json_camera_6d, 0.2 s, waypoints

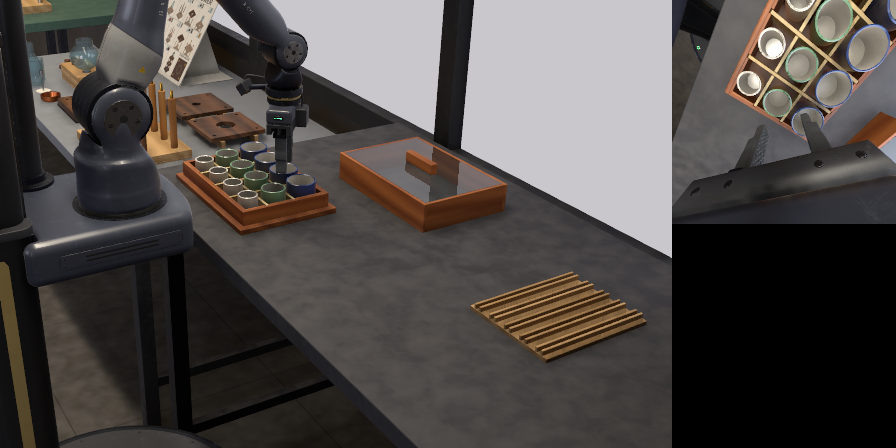R -100 -121 1773, -2 90 44, 13 -43 89, 49. Base. Camera 790, 3 -90 -44
{"arm": {"position": [-0.100, -0.121, 1.773], "rotation": [-0.991, -0.078, 0.107, 0.131, -0.432, 0.892], "gripper": 0.049}, "base": [0.000, 0.000, 0.000]}

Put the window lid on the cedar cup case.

{"arm": {"position": [-0.048, -0.129, 1.794], "rotation": [-0.959, -0.145, 0.245, 0.284, -0.414, 0.865], "gripper": 0.049}, "base": [0.000, 0.000, 0.000]}
